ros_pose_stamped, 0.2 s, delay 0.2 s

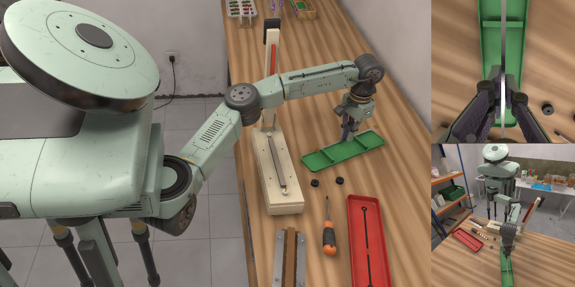R 783 341 78, 0 1 -100, 41 -91 0, 4. Base. Camera 329 -554 889, 2 73 -68, 100 -4 -1
pose: {position: {x: 0.7825, y: 0.3410, z: 0.0775}, orientation: {x: -0.977, y: -0.211, z: -0.003, w: 0.003}}
gripper: {position: 0.0040}
base: {forward: 0.0000, left: 0.0000, turn_left: 0.000}

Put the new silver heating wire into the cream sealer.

pose: {position: {x: 0.7462, y: 0.2828, z: 0.1073}, orientation: {x: -0.931, y: -0.365, z: 0.001, w: 0.002}}
gripper: {position: 0.0000}
